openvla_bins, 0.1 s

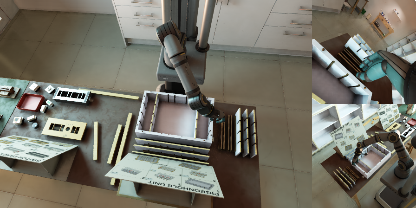R 295 79 1008, 7 47 88, 98 11 -14, 14, tips 13 26 105, 17 53 105, 4 53 105. Base. Camera 1079, -8 -47 -88

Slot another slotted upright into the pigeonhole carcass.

145 132 124 128 128 128 46 128 128 128 128 128 128 128 128 128 128 128 128
